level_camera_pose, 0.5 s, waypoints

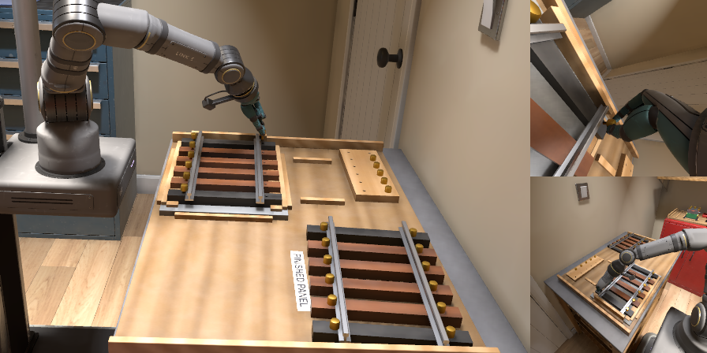R 22 494 1351, 45 89 -4, 8 0 100, 1, tips 13 31 105, 13 52 105, 6 38 53. Base. Camera 578, 2 41 91, 100 -6 0
R506623588545589496508500600001t500500500i500500500m500500500 B500500500

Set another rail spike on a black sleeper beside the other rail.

R506624588545589497508500600000t501513495i502487495
